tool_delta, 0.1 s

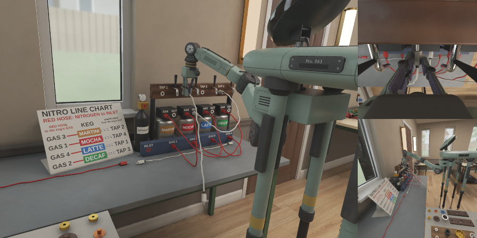R 60 191 1352, -5 99 10, 87 0 50, 19. Base. Camera 1271, 1 25 97, 100 -5 0

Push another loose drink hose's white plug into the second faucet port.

R506501501500500500481 B500500500
